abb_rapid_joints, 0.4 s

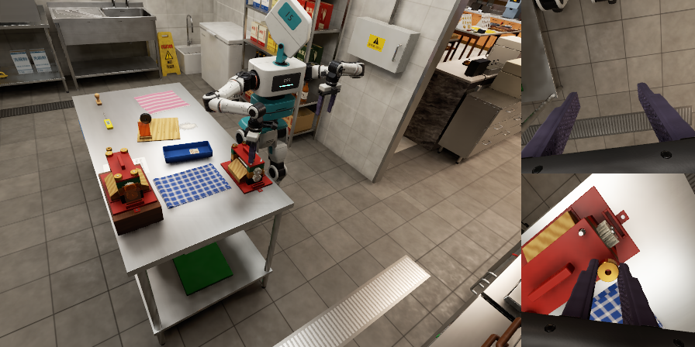R joints 84 62 -70 83 -95 105 -25, 488 -430 176, -1 -1 -100, 71 -71 0, 27. L joints 108 36 -80 111 111 -103 79, 372 125 266, 0 0 -100, -1 100 0, 80. Torso joints 394. Base. Camera 1410 -1068 1005, -62 47 -63, 54 84 10
T_ROB_R: MoveAbsJ [84.3,62.5,-69.7,83.2,-94.7,105.3,-25.3], vmax, fine, tool0;
T_ROB_R: g_MoveTo 27.4;
T_ROB_L: MoveAbsJ [107.7,36.0,-80.4,111.4,111.3,-102.8,79.5], vmax, fine, tool0;
T_ROB_L: g_MoveTo 80.3;
Set_torso [393.6];
Set_base [0.0,0.0,0.0];

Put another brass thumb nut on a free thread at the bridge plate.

T_ROB_R: MoveAbsJ [83.3,63.1,-69.6,83.6,-94.4,103.9,-25.5], vmax, fine, tool0;
T_ROB_R: g_MoveTo 0.0;
